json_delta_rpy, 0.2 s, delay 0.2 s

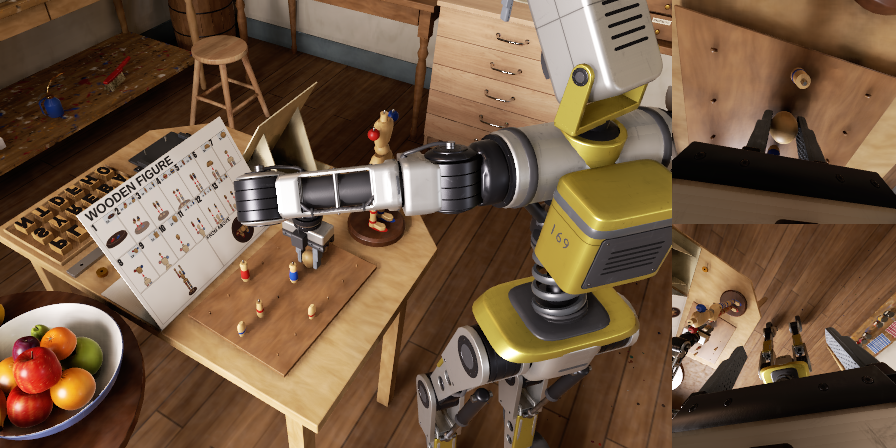R 392 -94 546, 0 0 -100, 0 -100 0, 110. L 330 394 30, 0 0 -100, -74 -68 0, 32. Base. Camera -551 577 983, 70 -20 -68, -27 -96 0

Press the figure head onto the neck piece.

{"left": {"position": {"x": 0.8, "y": -1.4, "z": 23.8}, "grip": 0.00}}
